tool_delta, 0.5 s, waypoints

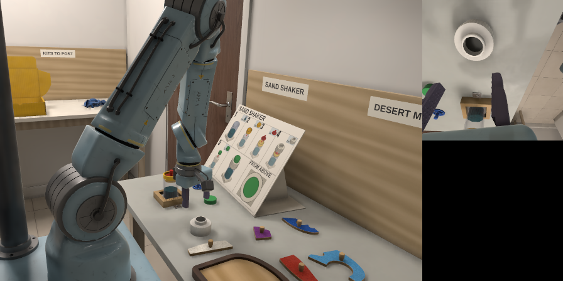R -45 428 843, 0 100 0, -67 0 -74, 72. Base. Camera 510, 1 28 96, 100 -5 0

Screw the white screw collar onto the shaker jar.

R550512516500500448500 B500500500
